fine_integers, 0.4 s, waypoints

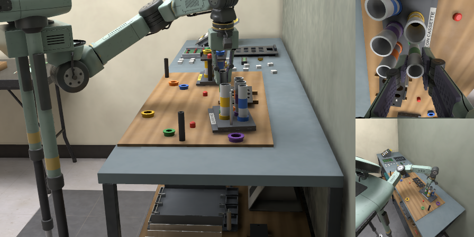R 613 -354 151, 5 11 -99, -92 39 0, 22. Base. Camera -180 -1604 502, 43 85 -31, 89 -46 -5
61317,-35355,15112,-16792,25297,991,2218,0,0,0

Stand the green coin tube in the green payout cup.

61456,-35745,13679,-16676,25337,1306,38,14,15,0
